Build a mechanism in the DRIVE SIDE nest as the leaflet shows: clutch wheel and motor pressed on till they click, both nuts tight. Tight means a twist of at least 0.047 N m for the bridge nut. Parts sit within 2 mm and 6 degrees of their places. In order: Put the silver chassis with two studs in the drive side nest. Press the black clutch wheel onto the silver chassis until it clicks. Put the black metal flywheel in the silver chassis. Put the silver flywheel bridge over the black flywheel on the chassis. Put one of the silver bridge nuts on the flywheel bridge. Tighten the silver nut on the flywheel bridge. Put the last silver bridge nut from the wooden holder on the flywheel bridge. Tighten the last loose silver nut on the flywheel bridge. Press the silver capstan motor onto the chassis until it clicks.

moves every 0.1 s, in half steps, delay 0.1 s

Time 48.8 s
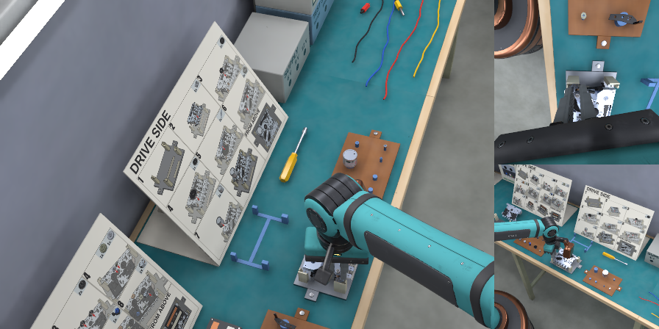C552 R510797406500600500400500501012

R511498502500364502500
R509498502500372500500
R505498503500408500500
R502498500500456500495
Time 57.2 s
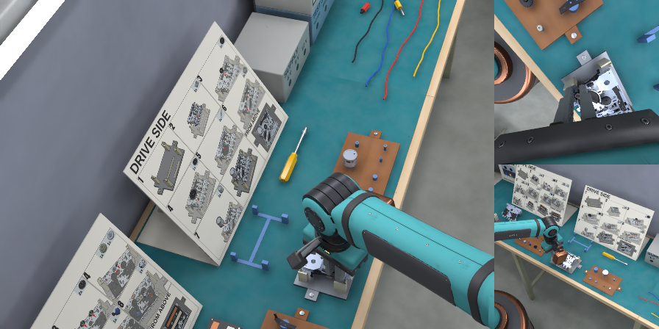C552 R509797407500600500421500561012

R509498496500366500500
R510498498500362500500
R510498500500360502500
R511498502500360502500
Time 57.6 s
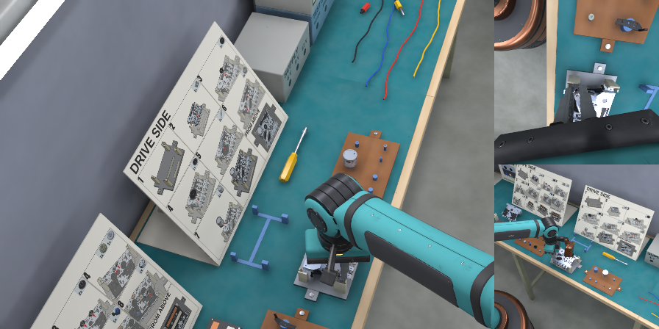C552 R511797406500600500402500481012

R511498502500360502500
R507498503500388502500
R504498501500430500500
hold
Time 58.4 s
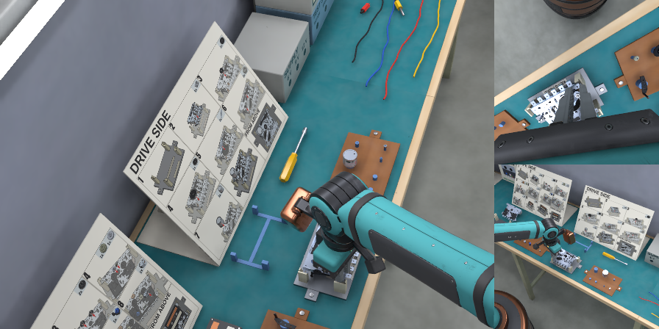C552 R512797407500600500438500422012

R497498495500588500500
R495498495500624500500
R493498495500636500500
R491498496502638500497
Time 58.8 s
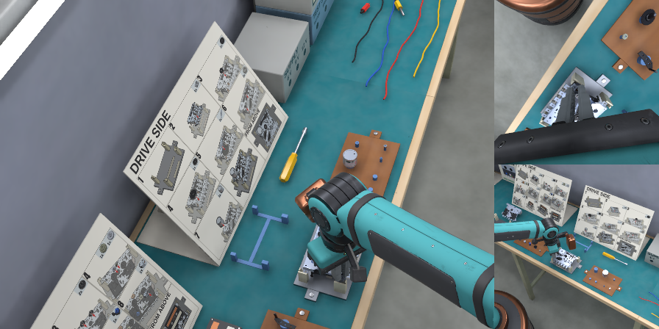C552 R512797406500600500409500459008

R491498498502638500500
R492498500500638500500
R492496502500636500500
R494496501500612500500
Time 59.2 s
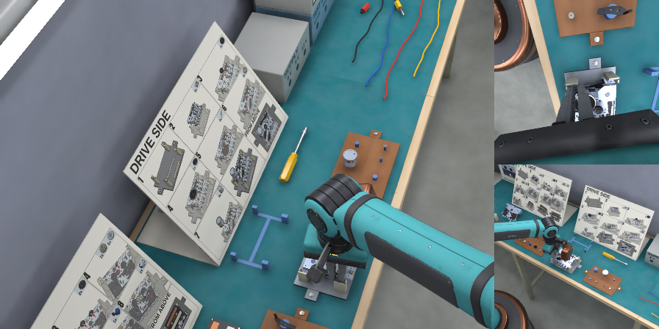C552 R510798406500600500407500536007

R498498500500570500500
R502498500500510500505
R503498497500446500500
R507498496500398500500
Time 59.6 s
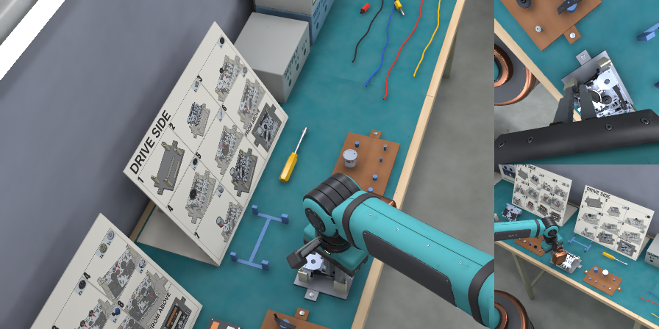C552 R510797407500600500421500561012

R509498496500372500500
R509498496500362500500
R510498498500360500500
R510498500500360500500
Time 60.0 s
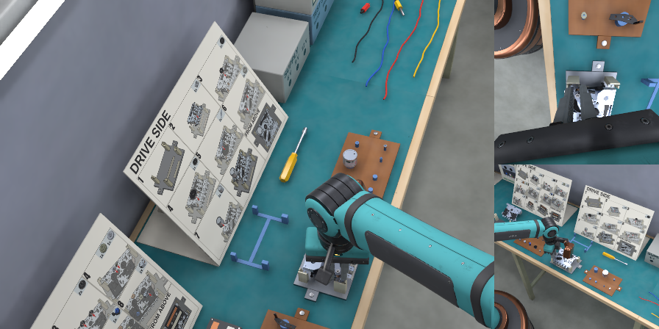C552 R511797406500600500400500501012

R511498502500364502500
R509496502500374502500
R504496501500408502500
R502496500500456500494
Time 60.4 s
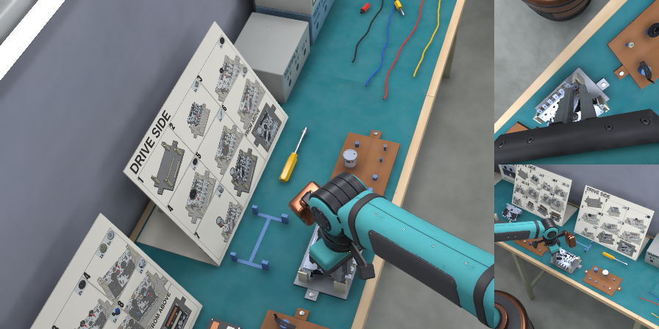C552 R512797407500600500431500428012

R500498498500524500500
R497498497500582500500
R495498495500618500500
R493498495500634500500
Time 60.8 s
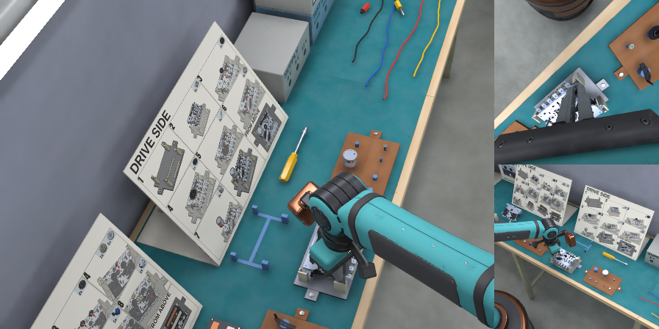C552 R512797407500600500418500443007

R493498495500638500500
R491498498500638500500
R492498500500638500500
R492498502500636498500
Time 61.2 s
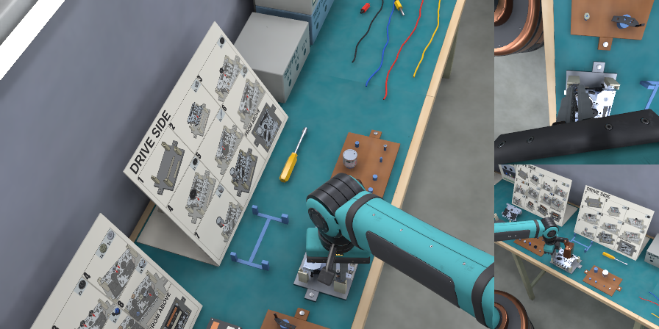C552 R510797406500600500404500527007

R494498501500612498500
R496498501500572498500
R500498500500510500505
R505498497500444500500
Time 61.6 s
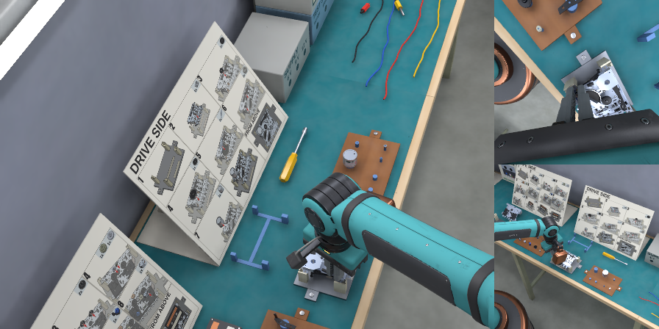C552 R509797407500600500427500568007

R507498496500396500500
R509498496500372500500
R509498496500364500500
R510498498500362502500
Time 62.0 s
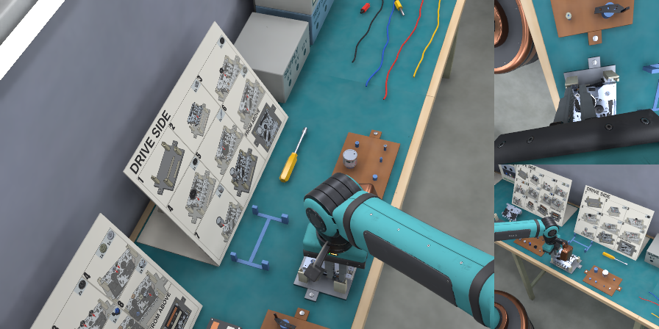C552 R510797406500600500402500520012

R510498500500362502500
R511498502500364502500
R509498502500372500500
R506498501500408500500
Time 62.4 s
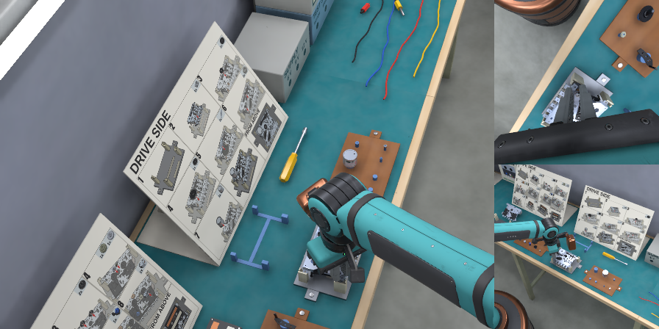C552 R512798406500600500416500445012

R502498500500456500495
R500498498500524502500
R497496497500580500500
R495496495500618500500
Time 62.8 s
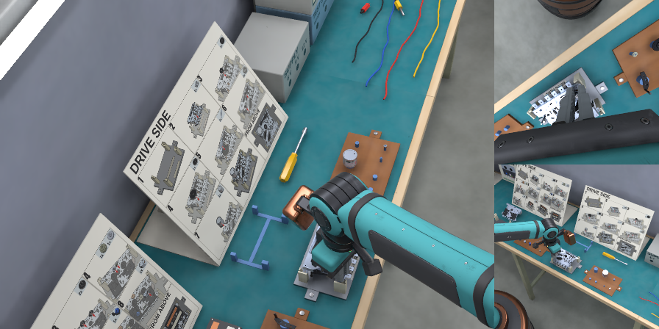C552 R512798407500600500428500430008

R493496495500634500500
R491498496500640500497
R491498498502640500500
R492498500500640500500
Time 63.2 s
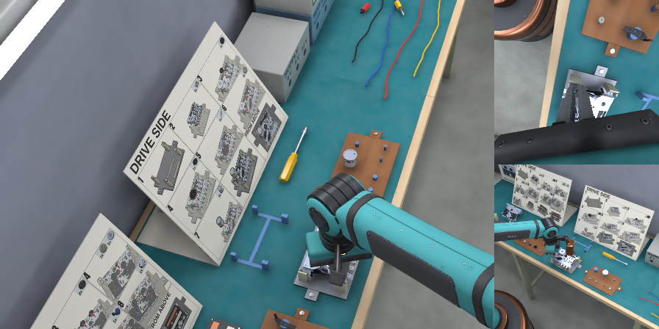C552 R511797406500600500400500498007

R492498502500640498500
R494498501500612500500
R498498500500568498500
R500498500500530500500
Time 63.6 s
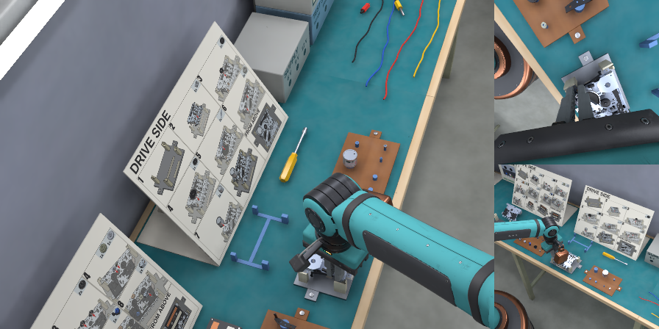C552 R509798406500600500426500567007

hold
hold
hold
R503496497500456500505
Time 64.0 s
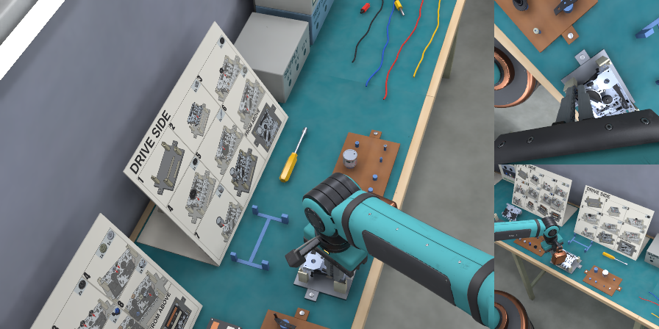C552 R509798407500600500429500570007

R505496495500412500500
R509498494500376500500
R509498496500364500500
R510498498500362500500
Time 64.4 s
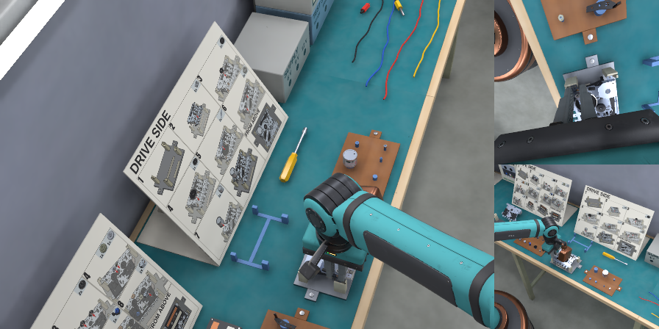C552 R510797406500600500402500520012

R510498500500362500500
R511498502500362502500
R509498502500364502500
R507498503500388502500
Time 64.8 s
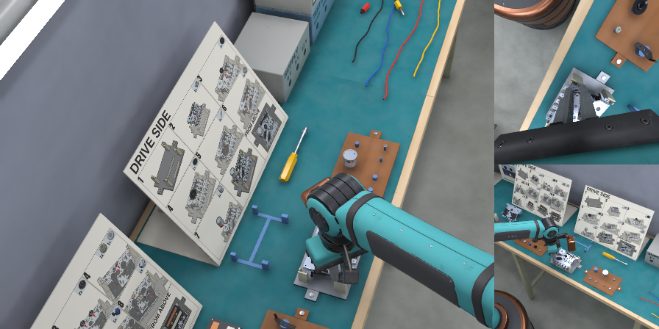C552 R512798406500600500412500453012

R504498501500428500500
R502498500500490500494
R499498496500556500500
R495498495500604500500
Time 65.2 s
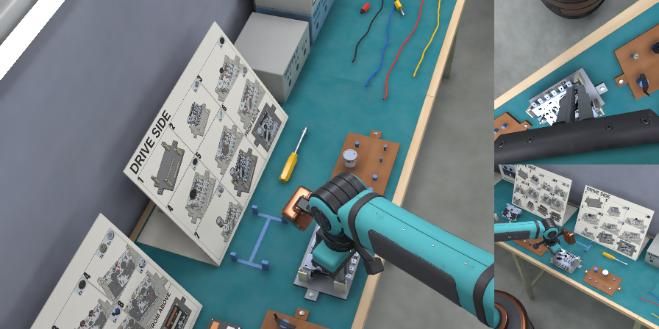C552 R512798407500600500433500426007

R492496494500628500500
R493496495500636500500
R493496497500638500500
R494498499502640500500
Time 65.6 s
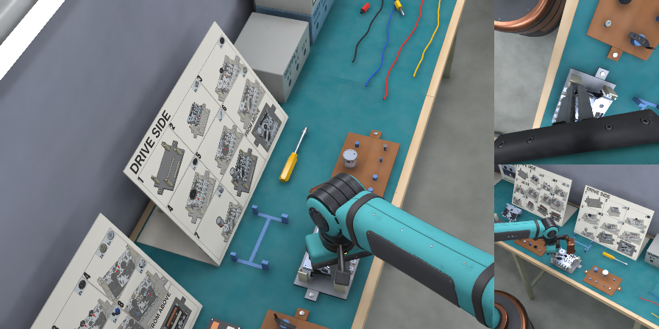C552 R511797406500600500401500487007

R492498500502638500500
R492498502500628500500
R496498501500592500500
R498498500500544500505
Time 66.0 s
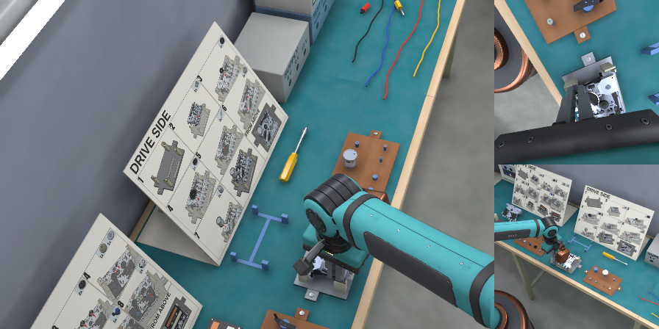C552 R510797406500600500419500559007

R502498498500476500500
R505498497500418500500
R509498496500380500500
R509498496500366500500
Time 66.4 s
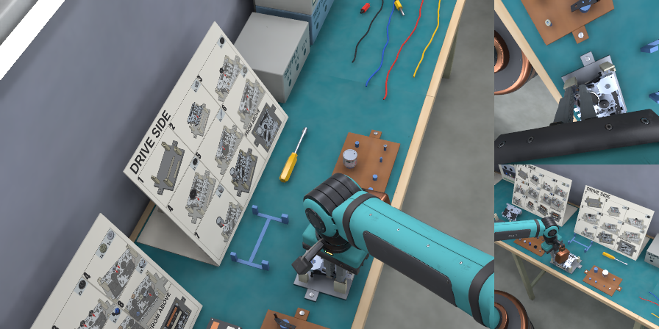C552 R510798406500600500412500547012

R510498498500362500500
R510498498500362500500
R510498500500362500500
R509496502500364502500
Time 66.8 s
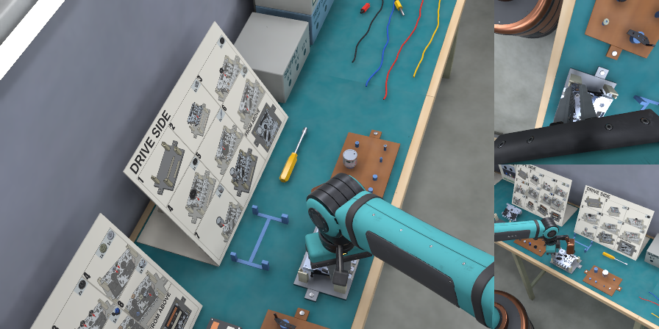C552 R511798406500600500407500462012

R507496503500388502500
R504498501500430502500
R502498500500490500495
R499498496500556500500
